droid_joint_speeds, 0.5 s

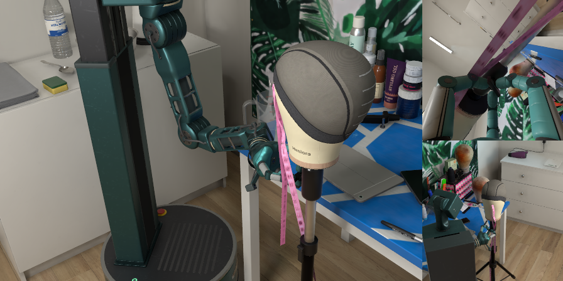R joints 31 9 104 -81 -55 -30, 488 -387 122, 70 -71 1, 70 70 -15, 16, tips 0 -16 137, 13 8 138, -15 9 135. Torso joints 487. Camera 480 -1400 833, -17 84 -51, 98 16 -6

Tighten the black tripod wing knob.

[0.03, 0.08, 0.21, 0.87, -0.43, 0.22, 0.99, 0.000, 0.000, 0.000, 0.000, 0.000, 0.001, 0.000, -0.001, 0.000, 0.000]
